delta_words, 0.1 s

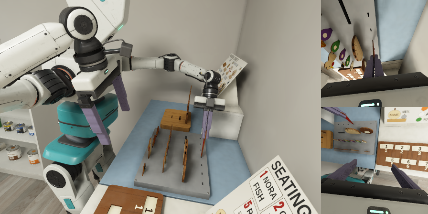R -107 250 469, 22 95 21, -20 25 -95, 128. L 222 417 704, -8 88 -48, 99 0 -16, 3. Base. Camera 531, 3 39 92, 100 -7 0

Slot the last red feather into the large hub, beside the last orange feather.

R right 0 L left 2 up 5 away 6 tipaway 5 tipright 1 close 3 B500500500
